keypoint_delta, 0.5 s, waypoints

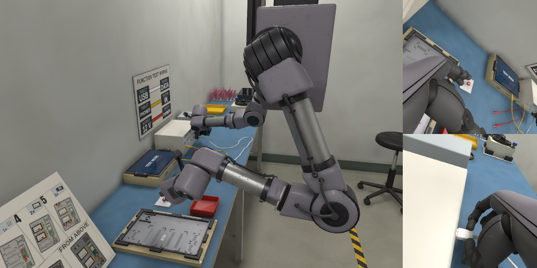R -34 604 1538, -27 96 12, 50 3 86, 3, tips 14 33 108, 22 58 110, 5 45 62, -12 43 56, -28 41 51. L -80 455 818, 24 23 94, 82 -57 -7, 96, tips 15 12 123, 26 -105 124, 5 -106 125, -16 -106 122, -40 -102 103. Base. Camera 1440, -1 35 94, 100 3 0

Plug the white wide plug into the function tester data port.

R491498503502499503497499496t505523488i498479484m500500500r500500500l500500500 L499500500500499501499499501t500500500 B500500500
